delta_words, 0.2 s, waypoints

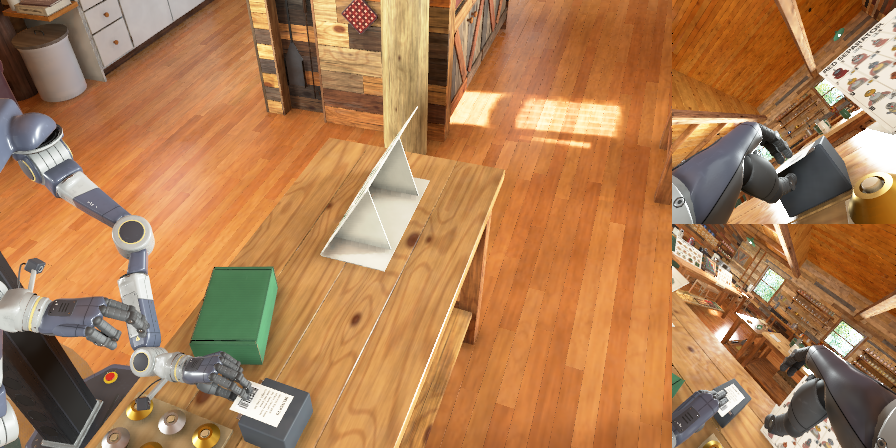R -448 816 659, 50 86 0, 86 -50 -2, 66, tips 15 6 124, 24 87 125, 6 87 125, -10 40 66, -21 39 60. L -296 1092 704, 80 53 -27, -50 85 17, 21, tips 15 -29 124, 24 -65 125, 6 -65 125, -10 -40 66, -21 -39 60. Base. Camera 1169, -6 66 75, 100 9 0

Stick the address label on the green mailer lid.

R right 0 open 1t500500500i500500500m500500500r500500500l500500500 L right 0 close 6t500498500i500504500m500504500r500500499l501500500 B500500500
